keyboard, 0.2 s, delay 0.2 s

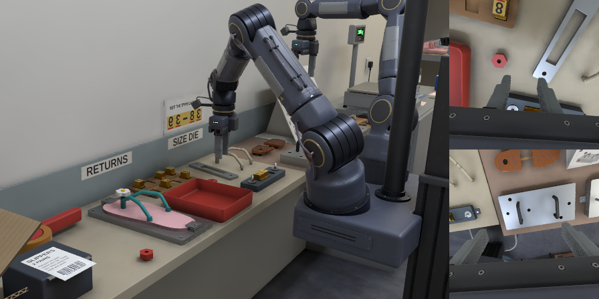R 281 250 1867, 0 100 0, 59 0 81, 110. L 8 458 1580, 0 100 0, 38 0 92, 39. Camera 1351, 1 27 96, 100 -4 0

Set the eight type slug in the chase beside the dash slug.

L> a26 f1 s2 q18
